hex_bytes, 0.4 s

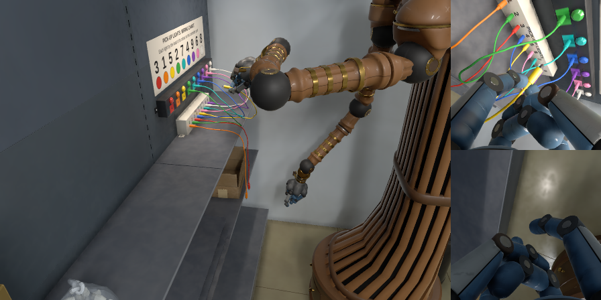R 322 1260 1603, -29 95 9, 68 27 -68, 0, tips 0 27 136, 20 1 179, 0 -24 92, -20 0 178. L 7 456 1385, -63 64 44, -75 -65 -12, 0, tips 0 -28 137, 10 0 178, 0 24 92, -11 0 178. Base. Camera 1641, -2 48 88, 100 5 0

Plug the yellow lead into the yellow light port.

7FC8017FD800800800FFF800800800800800800800800800800800800A7FAF6A82A5680A83EFFF800800800800800800800800800800800800800800800
